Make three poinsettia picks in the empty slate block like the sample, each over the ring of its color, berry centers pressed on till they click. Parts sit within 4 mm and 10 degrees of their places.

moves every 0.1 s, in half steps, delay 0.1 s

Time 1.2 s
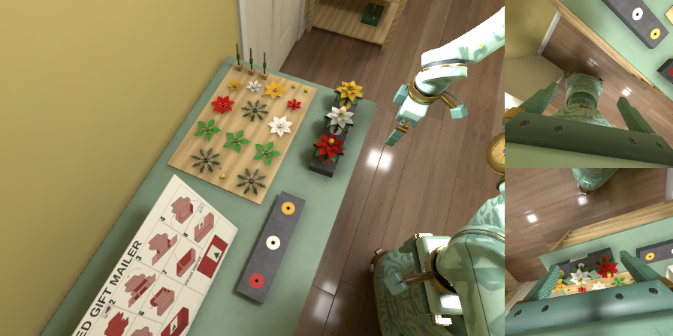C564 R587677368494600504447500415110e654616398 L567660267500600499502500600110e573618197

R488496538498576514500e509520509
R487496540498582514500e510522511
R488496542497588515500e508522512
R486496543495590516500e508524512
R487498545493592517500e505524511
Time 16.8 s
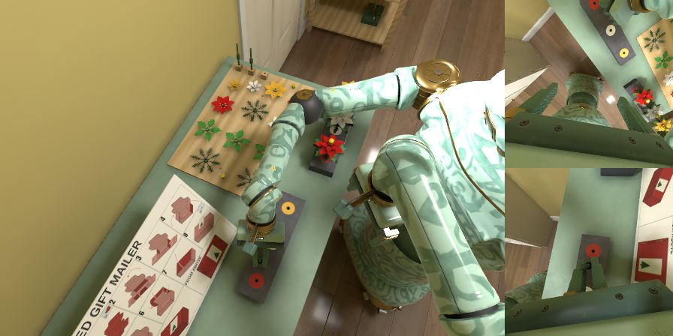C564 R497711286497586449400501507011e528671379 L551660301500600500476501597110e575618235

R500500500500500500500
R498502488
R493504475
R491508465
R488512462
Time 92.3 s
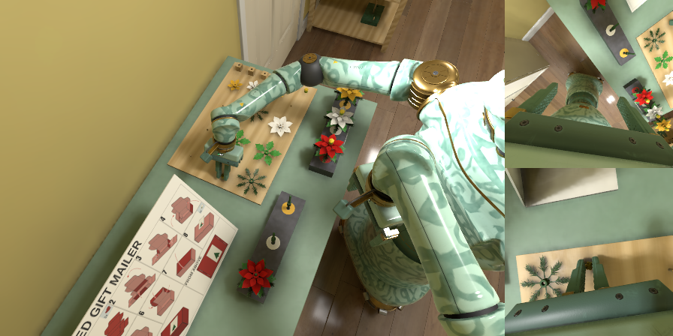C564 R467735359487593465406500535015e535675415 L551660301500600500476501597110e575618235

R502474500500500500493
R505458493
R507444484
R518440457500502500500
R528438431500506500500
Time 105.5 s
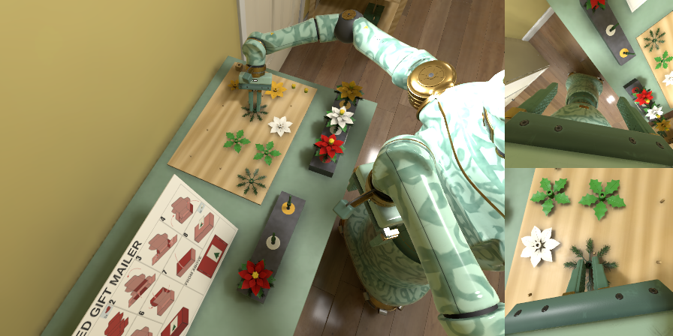C564 R493733425495587450400500509014e565668451 L551660301501600500476501597110e575618235

R499450486
R494444460500502500500e496480501
R486446433500504500500
R484452413500504500500
R484458405500504500500
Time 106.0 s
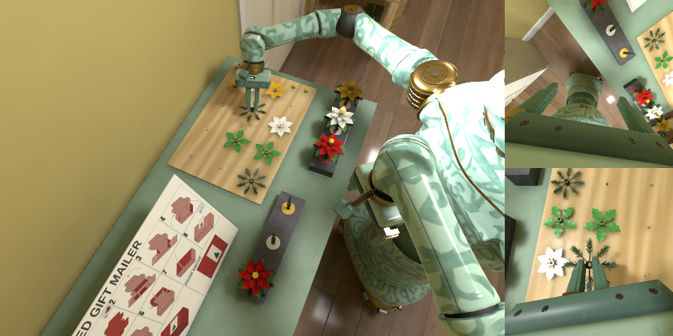C564 R491720414494587451401500511014e565664451 L551660301500600500476501597110e575618235

R488460402498504500500
R491462402498504500500
R498466402500504500500
R499468400500504500500
R504470401498506500500
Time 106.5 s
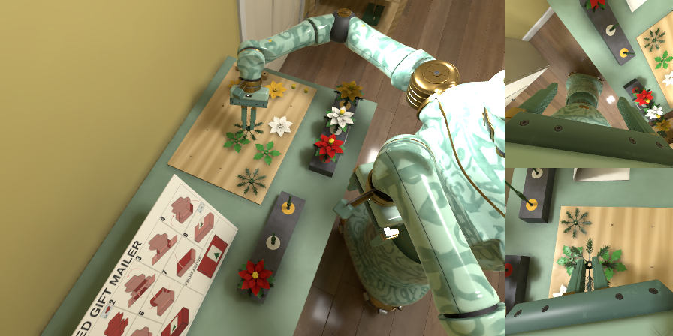C564 R489710388493587451401500515014e558664447 L551660301501600499476501597110e575618235

R509472400498506500500
R516472401500504500500
R518474400500504500500
R522480401500504500500
R526482402498504500500e465494462
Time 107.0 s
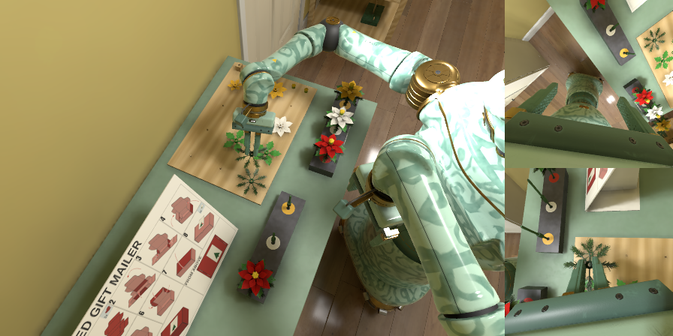C564 R492704361490587452402500520014e549664439 L551660301500600500476501597110e575618235

R532484401498506500500
R537486402
R541490405500504500500
R542492409500506500500
R543494415
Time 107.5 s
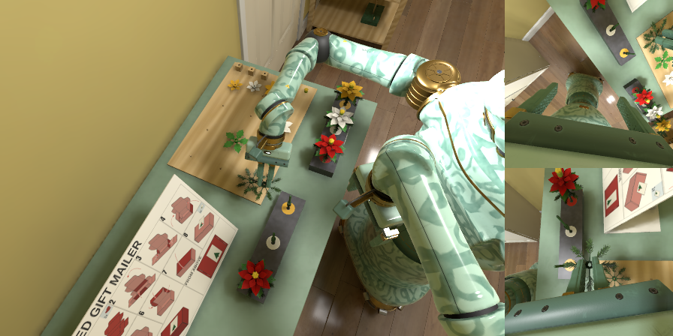C564 R502700334488587452403500524014e539663427 L551660301501600499476501597110e575618235

R540494426498504500500
R529496445
R520496467
R509498486500500500500
hold
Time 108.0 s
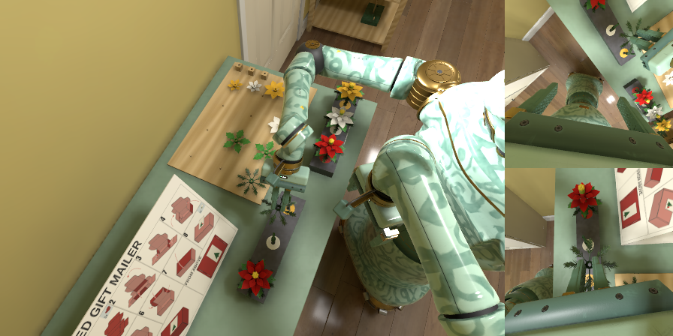C564 R510699319487587452404500526014e533663415 L551660301500600500476501597110e575618235

hold
hold
hold
R498498488
R494498473500498500500
R490500453500494500500
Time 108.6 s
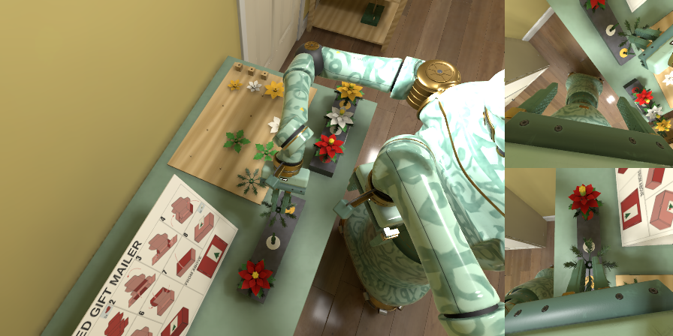C564 R509699317487587452403500526014e533663414 L551660301500600500476501597110e575618235

R488500441500492500500
R488502445500494502500
R494504460500496502500
R497508478
R498512492
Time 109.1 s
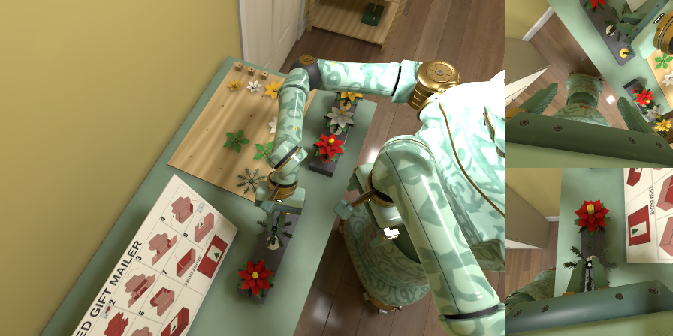C564 R506700305490587452402500521014e529663401 L551660301500600500476501597110e575618235

R500516498
R502518500
R502526500
R500536502
R500544502
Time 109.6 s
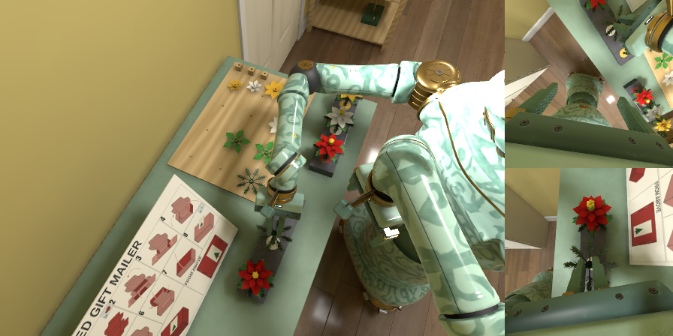C564 R506706304489587452402500521014e529666400 L551660301500600500476501597110e575618235

R500544500
R502534500
R502518500
R502508502
hold
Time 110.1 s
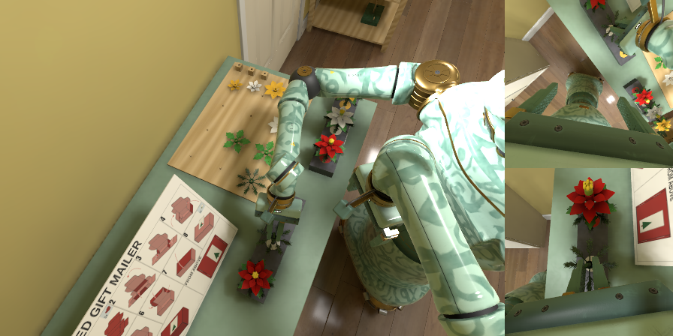C564 R506715304490587451402500521014e529671400 L551660301500600500476501597110e575618235

hold
hold
R500498500500500500511
hold
hold
hold
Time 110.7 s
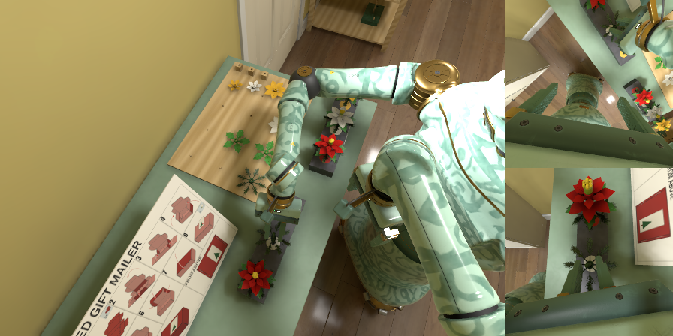C564 R506715304490587452402500521025e530672401 L551660301500600500476501597110e575618235

R503492504
R504482509
R505462522
R507440535
R504436556500498500500
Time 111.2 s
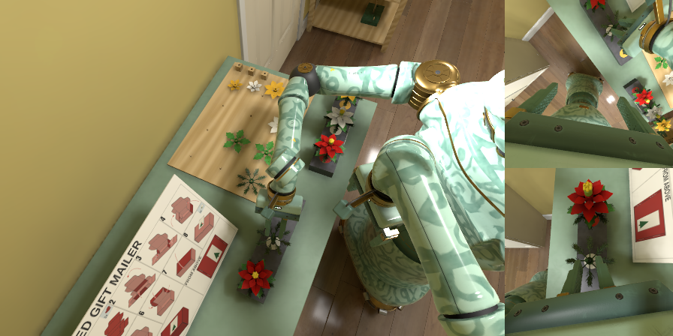C564 R507711307489587452402500521025e530669403 L551660301501600500476500597110e575618235

R490450580502492500500
R477474595504488499500
R468494601505488497500
R465508604505488497500
R465514604504486499500
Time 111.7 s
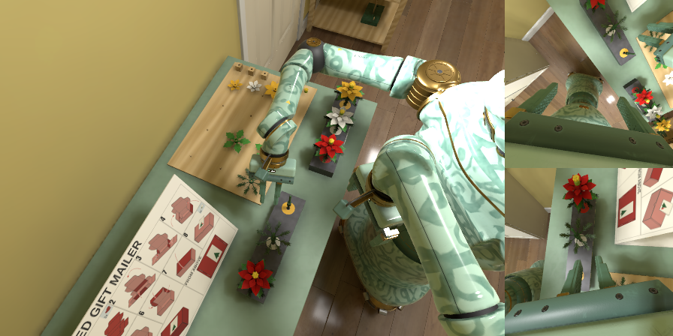C564 R502701328493588453401500514025e535663419 L551660301500600500476500597110e575618235

R467516603506486499500
R464518602506486499500
R464522600506486501500
R466526599506488501500
R466530599506488501500
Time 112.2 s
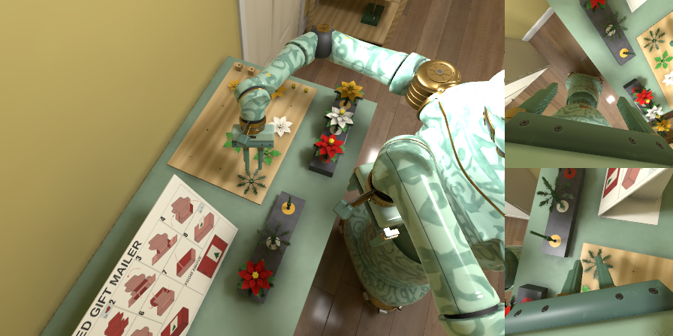C564 R492706355500590456400500501025e542663431 L551660301500600500476500597110e575618235

R467532597504486501500
R467534597504486501500
R467536597506488501500
R468538591506488501500
R471536584504488501500
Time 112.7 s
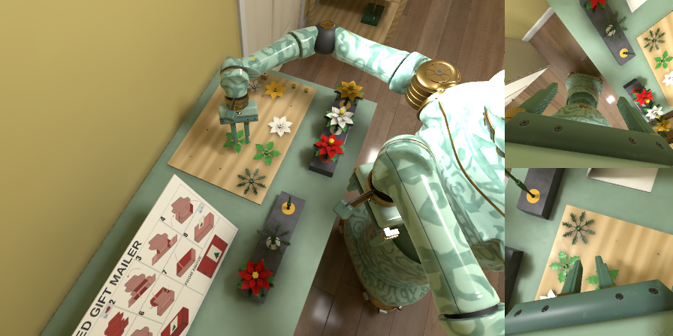C564 R482715382504592460401500490025e545663435 L551660301500600500476500597110e575618235

R476530569504490501500
R483520546504494501500
R492510522
R498504509
hold
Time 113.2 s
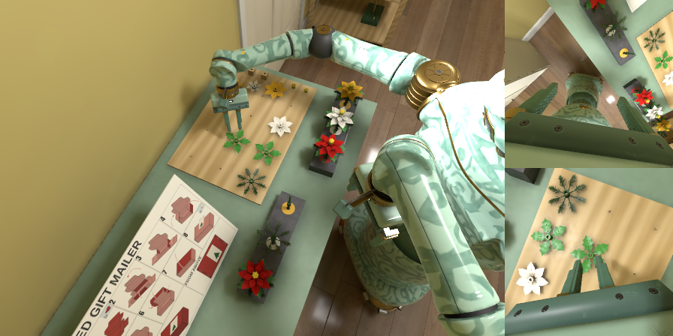C564 R477722398507593463402500482025e543665432 L551660301500600500476501597110e575618235

hold
hold
R503508493
R503520487
R502532479
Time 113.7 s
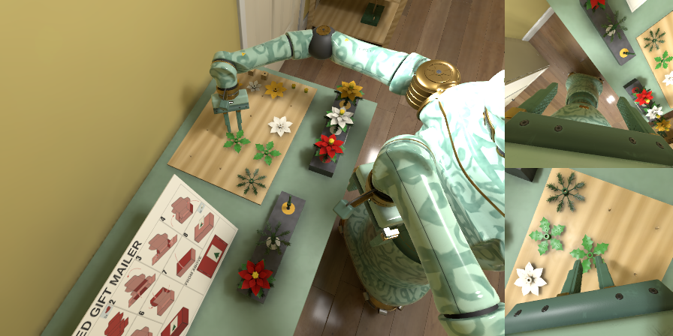C564 R477724397507593463402500482025e543665432 L551660301500600500476501597110e575618235

R503540477
R503534483
R502524491
R502518498
R502516500
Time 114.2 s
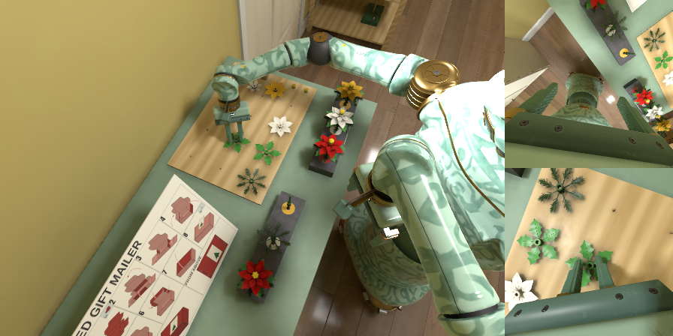C564 R477733393507593463402500482025e543669430 L551660301500600500476501597110e575618235

hold
R500502500
R500500500500500500496
hold
R502498500500500500496
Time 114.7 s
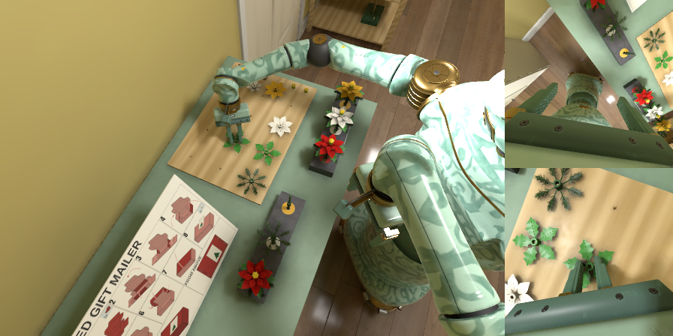C564 R477735393507593463402500483021e542670430 L551660301500600500476501597110e575618235

hold
R502498502500500500496
hold
R500500500500500500496
hold
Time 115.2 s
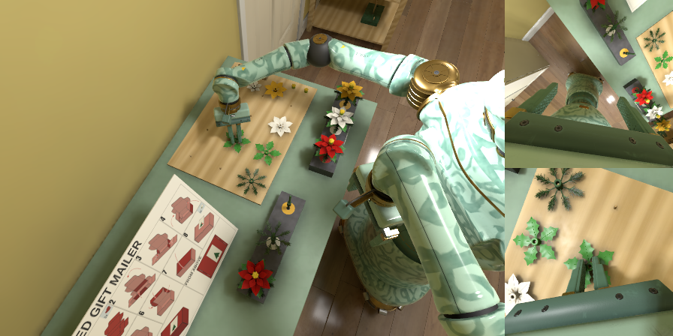C564 R477735393507593463402500483014e543670430 L551660301500600500476501597110e575618235

R500498500500500500496
R502488500
R502476500
R503458495
R505446485
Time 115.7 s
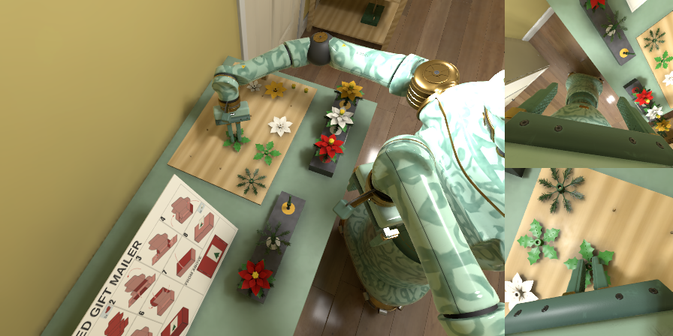C564 R477731393507593463402500483014e543669430 L551660301501600500476501597110e575618235

R514440460
R523438434500498500500
R530440418
R532446411
R534450409
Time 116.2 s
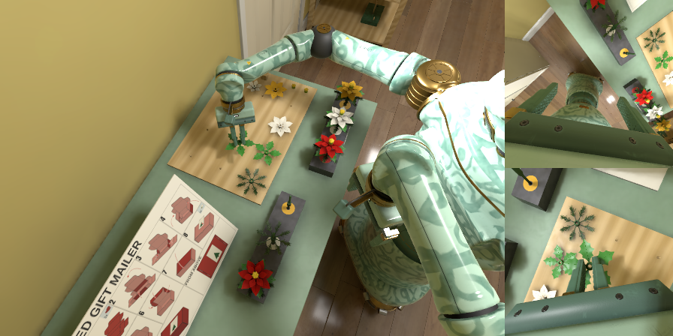C564 R482716378507593464402500482014e543664431 L551660301501600500476501597110e575618235

R534454407
R533460405e480482472
R533462403
R535468403500498500500
R535472403
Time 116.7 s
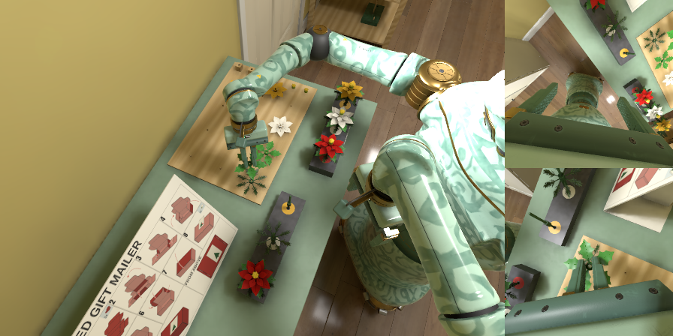C564 R491704352507593464402500482014e538659425 L551660301501600500476501597110e575618235

R534476401
R536480400
R535486407498498500500
R531490416
R522492438
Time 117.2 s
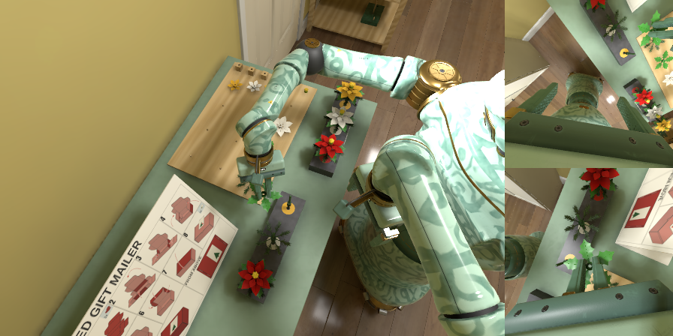C564 R501700326508593464402500480014e531658411 L551660301501600500476501597110e575618235

R513494463
R507498484
hold
hold
hold
R502498489
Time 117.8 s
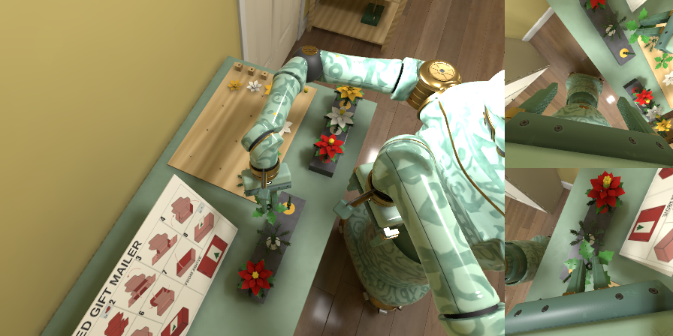C564 R504699319508593463402500480014e529658404 L551660301500600500476501597110e575618235

R505500474
R509500455
R512502442
R510502443
R509502453
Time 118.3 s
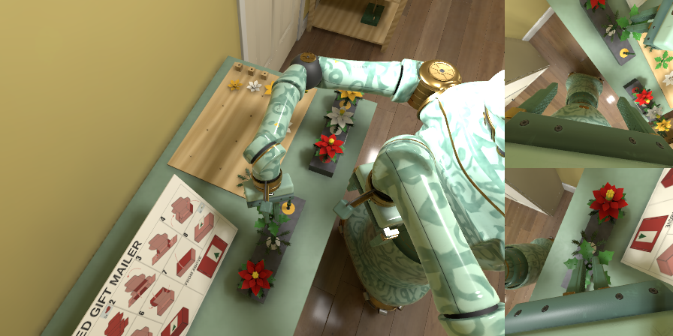C564 R505699311508593464402500480014e528658397 L551660301501600500476501597110e575618235

R506506470
R503512487
R501514496
R502516500
R502520500
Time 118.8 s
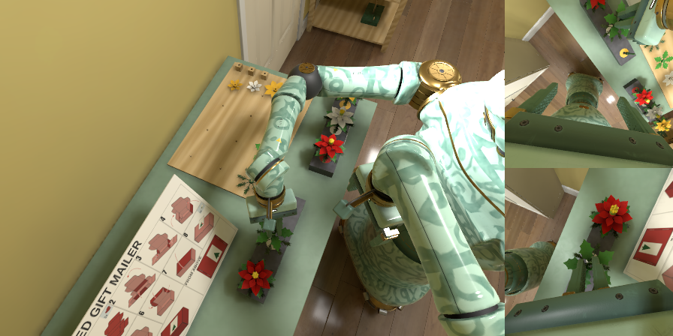C564 R506702303508593463402500480014e527659390 L551660301500600500476501597110e575618235

R502526502
R502534502
R500538502
R500530500
R500518500
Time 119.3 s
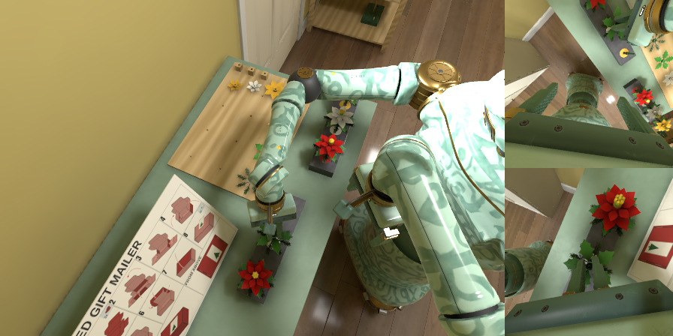C564 R506710303508593463402500480014e527664391 L551660301500600500476501597110e575618235

hold
hold
hold
hold
R502500500500500500512
hold
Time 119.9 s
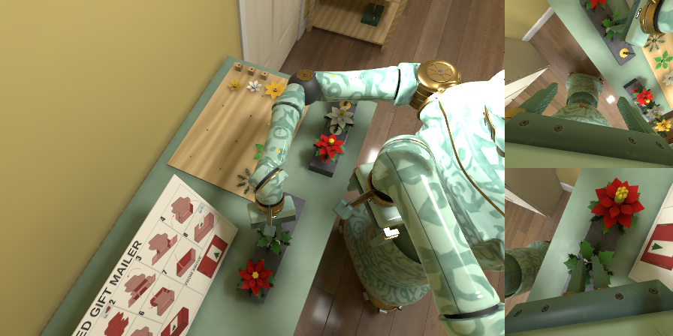C564 R506713303508593463402500480014e527665391 L551660301500600500476501597110e575618235

hold
hold
R500496502
R499486506
R500472510
